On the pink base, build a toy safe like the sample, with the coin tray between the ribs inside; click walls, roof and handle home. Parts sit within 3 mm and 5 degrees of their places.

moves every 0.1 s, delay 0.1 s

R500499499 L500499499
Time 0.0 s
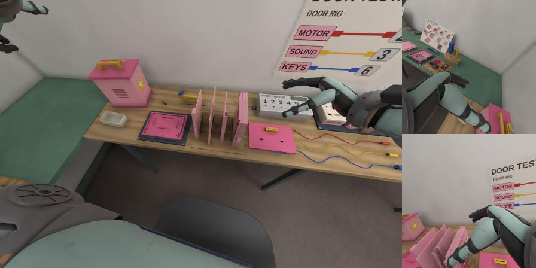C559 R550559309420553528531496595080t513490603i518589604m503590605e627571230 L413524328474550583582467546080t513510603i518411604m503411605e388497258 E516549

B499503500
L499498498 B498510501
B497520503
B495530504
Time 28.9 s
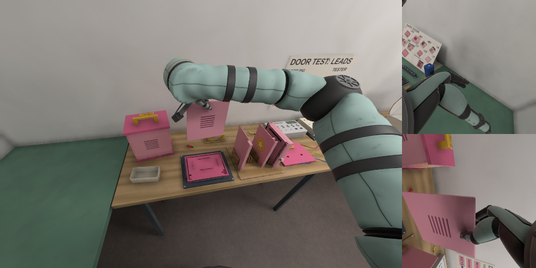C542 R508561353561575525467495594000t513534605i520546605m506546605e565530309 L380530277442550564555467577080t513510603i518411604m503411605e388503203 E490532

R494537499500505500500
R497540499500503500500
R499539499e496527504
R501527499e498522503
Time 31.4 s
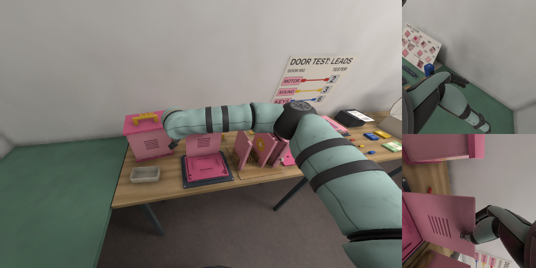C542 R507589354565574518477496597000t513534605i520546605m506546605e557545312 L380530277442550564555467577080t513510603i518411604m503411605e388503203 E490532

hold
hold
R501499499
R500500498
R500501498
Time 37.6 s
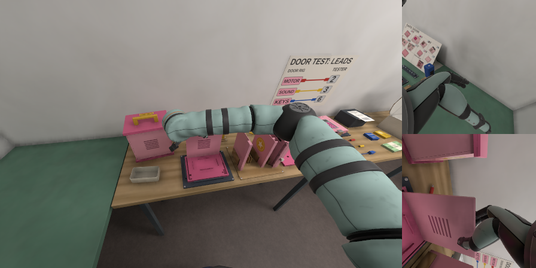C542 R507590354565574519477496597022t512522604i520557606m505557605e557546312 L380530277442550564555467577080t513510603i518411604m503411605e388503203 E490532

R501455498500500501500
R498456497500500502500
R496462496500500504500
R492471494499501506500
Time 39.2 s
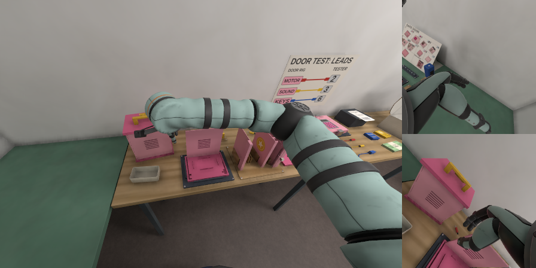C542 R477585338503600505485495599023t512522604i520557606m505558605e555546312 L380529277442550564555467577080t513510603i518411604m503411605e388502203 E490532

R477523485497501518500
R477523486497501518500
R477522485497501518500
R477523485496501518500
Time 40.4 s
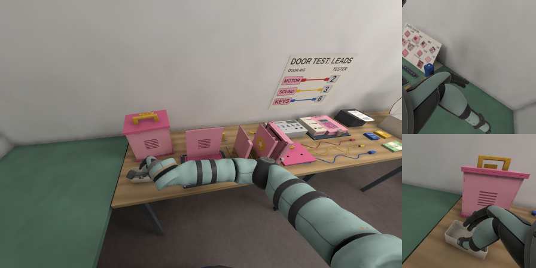C542 R447616321437577494491500600023t512522604i520557606m505558605e551586303 L380529277442551564555467577080t513510603i518411604m503411605e388502203 E490532

hold
hold
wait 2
R502502499
R504506499
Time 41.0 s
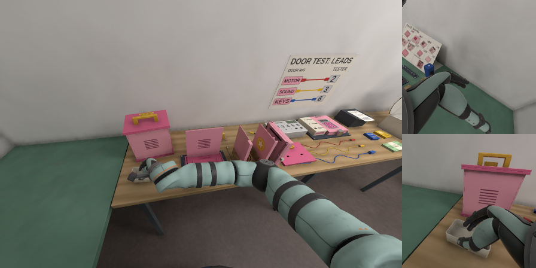C542 R446617321436576494491500600023t512522604i520557606m505558605e551588302 L380529277442550564555467577080t513510603i518411604m503411605e388502203 E490532

R504511499e503502498
R503515499
R502515499
R502514499
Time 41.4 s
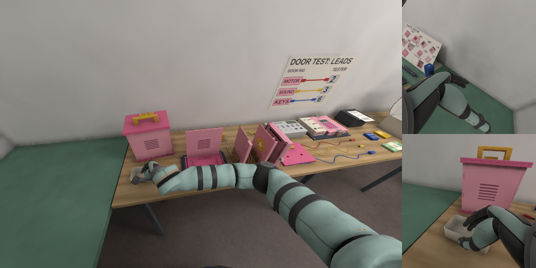C542 R447623321436576494491500600023t512522604i520557606m505558605e552590301 L380530277442550564555467577080t513510603i518411604m503411605e388503203 E490532

R502510500
R501505499
R501501499
hold
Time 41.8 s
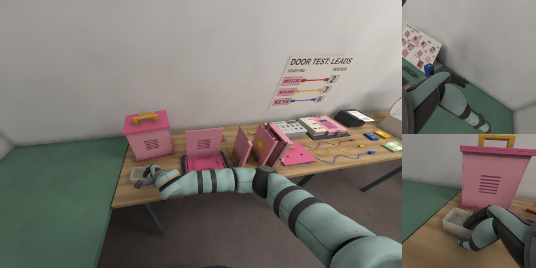C542 R447628321436576494491500600023t512522604i520557606m505558605e552592300 L380530277442550564555467577080t513510603i518411604m503411605e388503203 E490532

hold
Rt500505500i500493500m500495500
hold
Rt500505500i500493499m500495500
Rt500505500i500492499m500495500
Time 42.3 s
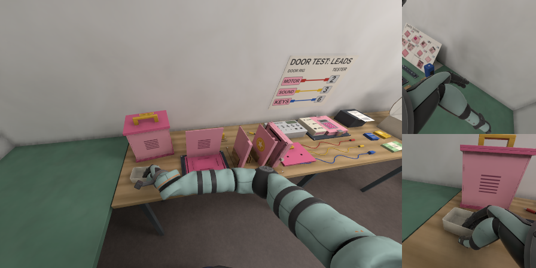C542 R447628321436576494491500600015t512525605i520552606m505554605e552592300 L380530277442550564555467577080t513510603i518411604m503411605e388503203 E490532

Rt500504500m500495500
Rt500504500i500495500m500495500
Rt500505500i500495500m500494500
Rt500505500m500494500
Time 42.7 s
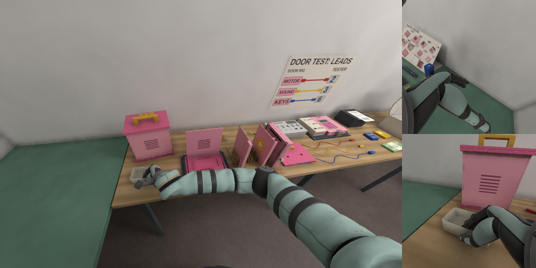C542 R447628321436576494491500600004t512530605i520545605m505548606e552592300 L380530277442550564555467577080t513510603i518411604m503411605e388503203 E490532

Rt500505500m500494500
Rt500503499i499498499m500499499
Rt501508497i498496498m500499498
Rt501510496i498495498m499498497
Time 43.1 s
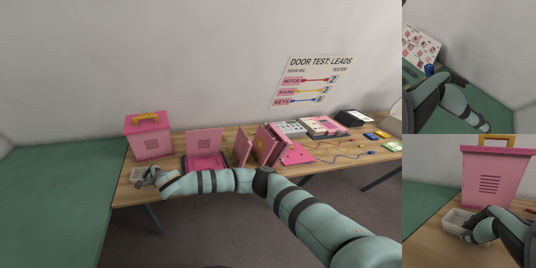C542 R447628321436576494491500600000t512531605i521544606m505544606e552592300 L380530277442550564555467577080t513510603i518411604m503411605e388503203 E490532

hold
R501499499t501510497i498494498m499494498
Rt501509497i498493498m500494498
hold
hold
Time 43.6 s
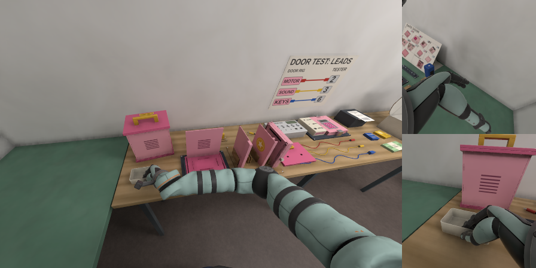C542 R447628321436576494491500600000t512533604i520544606m505545605e552593300 L380530277442550564555467577080t513510603i518411604m503411605e388503203 E490532

hold
Rt502510497i499495498
Rt503510497
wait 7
R501493499
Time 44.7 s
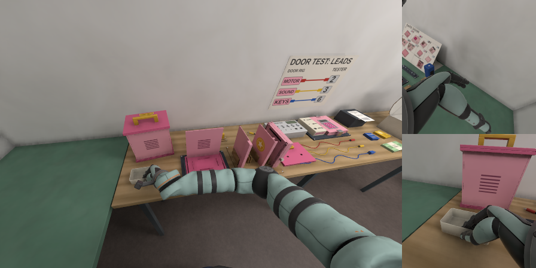C542 R447628321436576494491500600000t513533605i521543606m505544605e552593300 L380530277442550564555467577080t513510603i518411604m503411605e388503203 E490532

R501487499
R501479500e499489507
R501474499
R501478499
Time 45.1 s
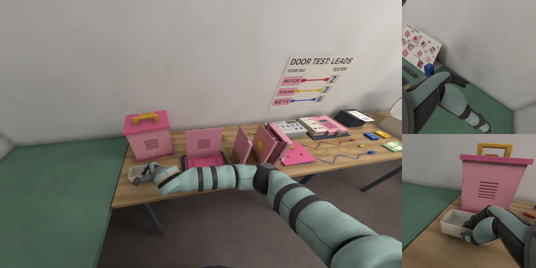C542 R448622321436576494491500600000t513532605i521543606m505544605e553590301 L380530277442550564555467577080t513510603i518411604m503411605e388503203 E490532

R501485499
R500492499
hold
hold
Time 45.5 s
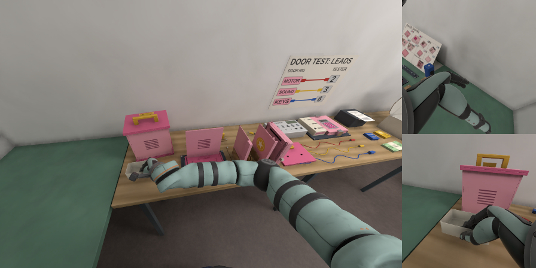C542 R447617321436576494491500600000t513532605i521543606m505544605e552587303 L380530277442550564555467577080t513510603i518411604m503411605e388503203 E490532

hold
R510495501
R521492503
R534491506501500501500e533493504
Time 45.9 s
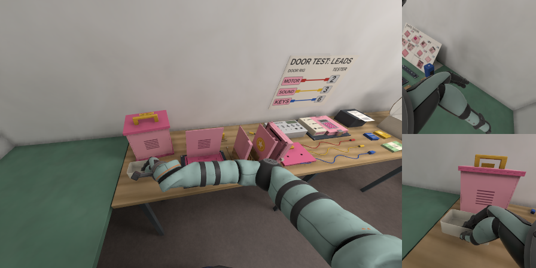C542 R450616322436576494491500600000t513533605i521543606m505544605e554587303 L380530277442551564555467577080t513510603i518411604m503411605e388503203 E490532

R545491509e544491503
R551493510501500501500e549491498
R552495511e551490494
R553497511501500500500e551488490
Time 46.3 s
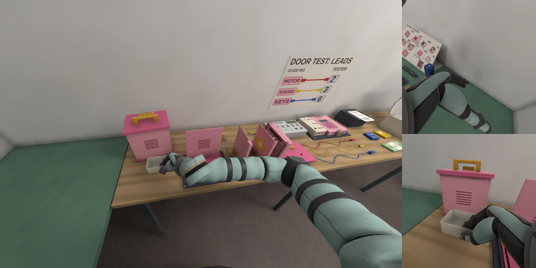C542 R469613326435576496491498600000t513533605i521543606m505544605e572584303 L380530277442550564555467577080t513510603i518411604m503411605e387503203 E490532

R553498511502500500500e551486487
R553497511502500501500e549484484
R553498510e547482481
R551499510501500501500e542480479
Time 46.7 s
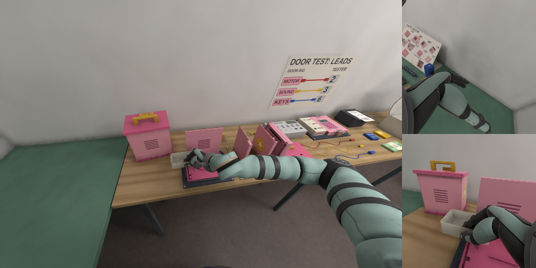C542 R492613331434575497491496600000t513533605i521543606m505544605e594578298 L380530277442550564555467577080t513510603i518411604m503411605e387503203 E490532

R547500510
R536504507
R524510504
R512511502501500500500
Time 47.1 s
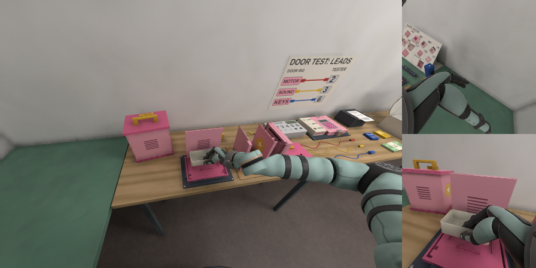C542 R510614335433574498491495599000t513533605i521543606m505544605e610571289 L380530277442550564555467577080t513510603i518411604m503411605e387503204 E490532

R504508500
hold
R500500499
hold
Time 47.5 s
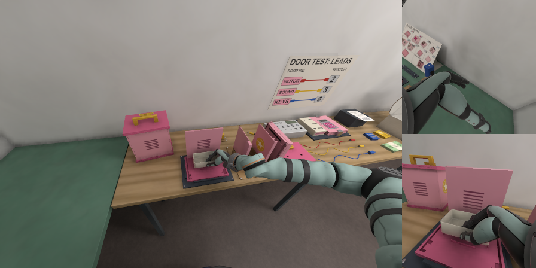C542 R512618335433574499491494599000t513533605i521543606m505544605e611573286 L380530277442550564555467577080t513510603i518411604m503411605e387503203 E490532

hold
R500498499
hold
R499498499
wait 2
R500498500
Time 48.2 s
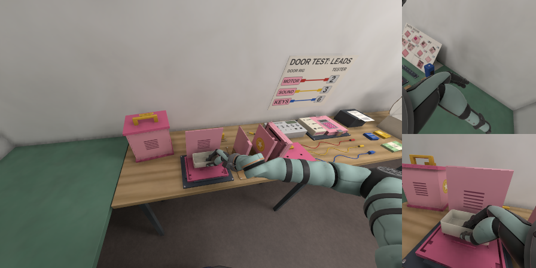C542 R512618335433575499491494599000t513533605i521543606m505544605e611573287 L380530277442550564555467577080t513510603i518411604m503411605e387503204 E490532

hold
hold
R500501499
R500503500501501500500
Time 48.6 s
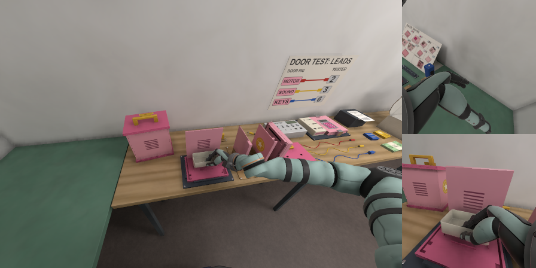C542 R512618335433575499491494599000t513533605i521543606m505544605e611573287 L380530277442550564555467577080t513510603i518411604m503411605e387503203 E490532

R500504501502501500500
R500505501502500500500
R500504500
hold
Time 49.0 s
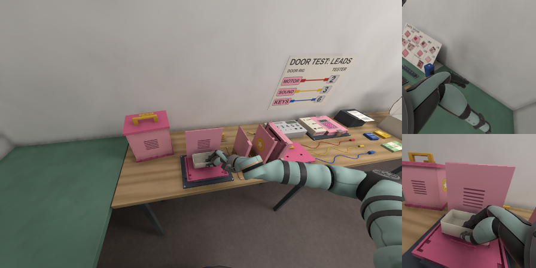C542 R511620336433575501492492599000t513533605i521543606m505544605e611575286 L380530277442550564555467577080t513510603i518411604m503411605e387503204 E490532

R501500499
hold
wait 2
R500498499
R500498499499500500500
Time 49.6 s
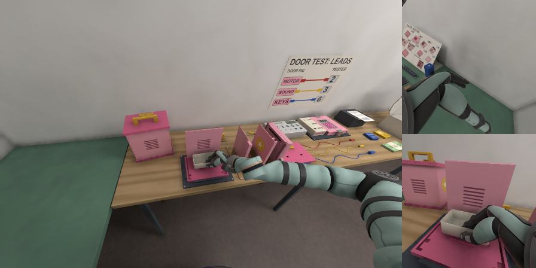C542 R512621336433575501492492599000t513533605i521543606m505544605e611576286 L380530277442550564555467577080t513510603i518411604m503411605e387503204 E490532

R500498499498500500500
hold
hold
R500499499
R500500499
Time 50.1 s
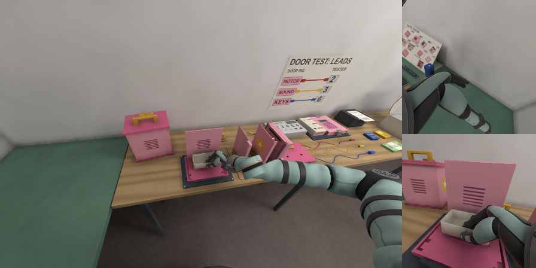C542 R511621336433575499492494599000t513533605i521543606m505544605e610575286 L380530277442550564555467577080t513510603i518411604m503411605e387503203 E490532

R500501499
R501502499
R501503499
R500502499
